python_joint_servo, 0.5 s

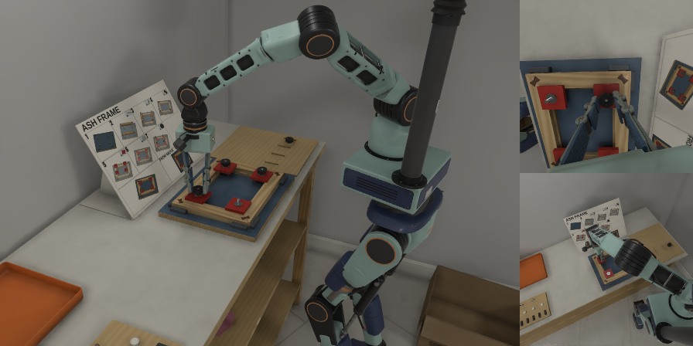R joints -68 50 -36 86 33 55 82, 432 391 73, -1 0 -100, 87 49 -1, 31. Torso joints 402. Base. Camera -371 1191 772, 51 -70 -50, -80 -61 4
arm.servo_j([-1.183, 0.869, -0.633, 1.509, 0.585, 0.967, 1.431])
arm.gripper.move(0.031)
torso.move(0.402)
base.move(0.000, 0.000, 0.000)

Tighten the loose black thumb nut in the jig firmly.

arm.servo_j([-1.264, 0.909, -0.763, 1.518, 0.706, 1.004, 1.969])
arm.gripper.move(0.044)
